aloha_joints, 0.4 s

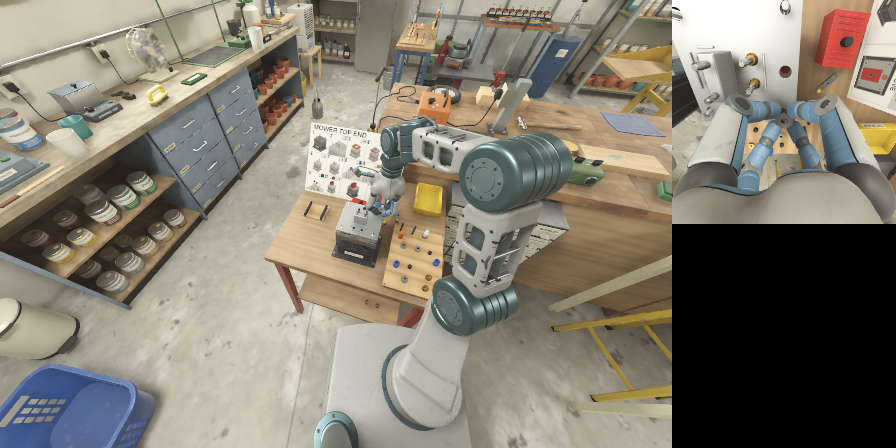R joints 26 -54 14 105 0 61 82, 531 102 174, 0 0 -100, 59 -80 0, 19, tips 0 -19 157, 19 0 157, 0 19 157, -18 0 157. Torso joints 581. Base. Camera 13 175 749, 60 10 -80, 16 -99 0
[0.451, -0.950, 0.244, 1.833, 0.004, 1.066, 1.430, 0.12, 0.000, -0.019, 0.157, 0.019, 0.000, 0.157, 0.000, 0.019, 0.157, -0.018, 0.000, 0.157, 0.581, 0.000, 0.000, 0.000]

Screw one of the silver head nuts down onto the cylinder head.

[0.391, -0.872, 0.218, 1.864, 0.002, 1.060, 2.301, 0.03, 0.000, -0.008, 0.151, 0.002, -0.001, 0.148, 0.000, 0.002, 0.148, -0.001, -0.001, 0.147, 0.581, 0.000, 0.000, 0.000]
